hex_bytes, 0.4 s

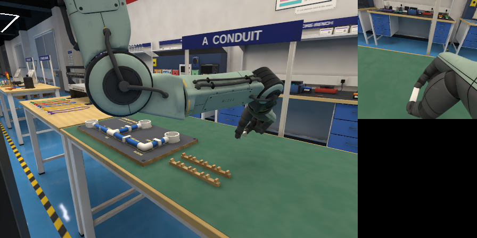R 229 239 668, -27 87 41, 79 -4 61, 17, tips 19 29 149, 20 78 150, 8 52 79, -13 49 71. Camera 337, 0 27 96, 100 1 0

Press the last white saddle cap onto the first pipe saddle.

CB6823A4382D7F97C3FA58008008008017F48038018137DA80080A7E2
